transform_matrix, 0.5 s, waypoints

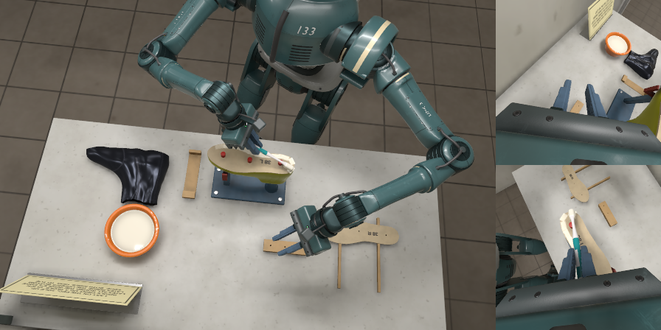R 378 104 279, -9 50 -86, 97 25 4, 12. L 551 302 262, 57 -41 -71, -58 -81 1, 28. Base. Camera 797 325 1346, -32 -18 -93, -58 81 4
right matrix: -0.239 0.966 -0.093 0.378 0.828 0.253 0.501 0.104 0.508 0.043 -0.860 0.279; gripper: 0.012
left matrix: 0.583 -0.582 0.567 0.551 -0.412 -0.813 -0.412 0.302 0.701 0.006 -0.713 0.262; gripper: 0.028
base: 0.000 0.000 0.000

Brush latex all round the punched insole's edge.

right matrix: -0.236 0.966 -0.102 0.401 0.825 0.255 0.505 0.082 0.514 0.035 -0.857 0.278; gripper: 0.000
left matrix: 0.583 -0.582 0.567 0.552 -0.412 -0.813 -0.412 0.302 0.701 0.007 -0.713 0.262
base: 0.000 0.000 -0.001
